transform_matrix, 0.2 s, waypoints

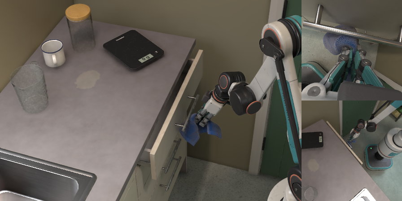R 4 -567 785, 25 -36 -90, -82 -57 0, 5. Camera 853 493 2198, -37 -62 -69, -83 55 -5
matrix: 0.517 -0.819 0.248 0.004 -0.738 -0.573 -0.357 -0.567 0.434 0.002 -0.901 0.785; gripper: 0.005

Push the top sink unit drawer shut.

matrix: 0.513 -0.821 0.249 0.019 -0.738 -0.570 -0.360 -0.589 0.438 0.001 -0.899 0.784; gripper: 0.000
